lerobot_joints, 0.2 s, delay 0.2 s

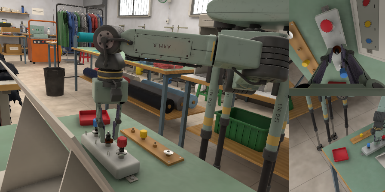R joints -28 106 87 94 74 92 -123, 723 -183 874, 0 1 -100, 84 -54 0, 24. Torso joints 579. Camera 1133 233 1143, -77 -58 -27, -61 79 7
{"j1.pos": -28.1, "j2.pos": 106.4, "j3.pos": 87.5, "j4.pos": 93.8, "j5.pos": 73.6, "j6.pos": 91.6, "j7.pos": -123.3, "grip.pos": 20, "t1.pos": 579.4}

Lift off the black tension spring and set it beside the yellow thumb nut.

{"j1.pos": -28.1, "j2.pos": 106.4, "j3.pos": 87.4, "j4.pos": 93.8, "j5.pos": 73.7, "j6.pos": 91.6, "j7.pos": -123.4, "grip.pos": 6, "t1.pos": 579.5}
